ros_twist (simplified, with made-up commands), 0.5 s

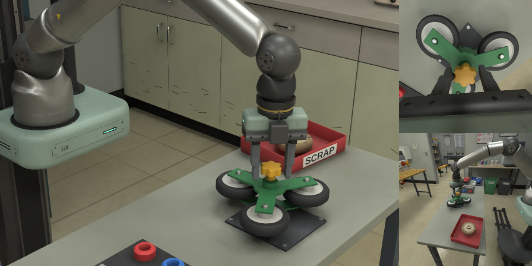R 675 62 104, 0 0 -100, 67 74 0, 50. Camera 1283 -805 662, -61 67 -42, 74 67 0

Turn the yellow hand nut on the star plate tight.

twist: {linear: {x: 0.000, y: 0.000, z: 0.001}, angular: {x: 0.01, y: 0.00, z: 2.03}}
gripper: {position: 0.050}
